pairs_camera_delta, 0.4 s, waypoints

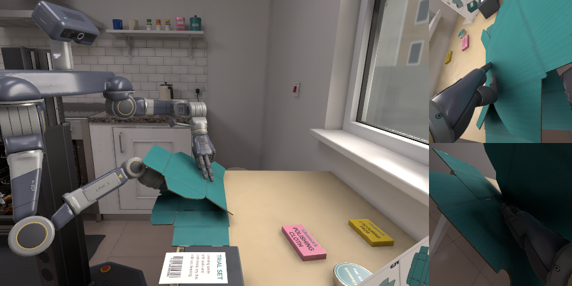R -105 217 928, 29 89 35, 89 -39 25, 30, tips 56 104 74, 27 143 97, 4 153 102, -18 145 97, -40 123 85. L -59 105 996, -7 92 39, -37 -39 84, 51, tips 25 -83 88, 26 -145 95, 5 -154 102, -10 -37 58, -21 -38 55. Base. Camera 1231, 1 -97 -26

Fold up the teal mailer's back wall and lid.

R: position x=-5 y=+17 z=+3 rotation rx=-1.4 ry=-1.2 rz=+4.4 grip=-15 thumb thumb_x=-1 thumb_y=+0 thumb_z=+1 index index_x=+0 index_y=-3 index_z=+3 middle middle_x=+1 middle_y=-29 middle_z=+22 ring ring_x=+0 ring_y=-3 ring_z=+4 little little_x=+0 little_y=+0 little_z=+0 | L: position x=+6 y=-3 z=+5 rotation rx=+0.4 ry=+0.4 rz=+0.4 grip=-2 thumb thumb_x=+0 thumb_y=+0 thumb_z=+1 index index_x=+0 index_y=+5 index_z=+6 middle middle_x=+0 middle_y=+1 middle_z=+0 ring ring_x=+0 ring_y=+0 ring_z=+0 little little_x=+1 little_y=+0 little_z=+0 | base forward=+0 left=+0 turn_left=+0.0
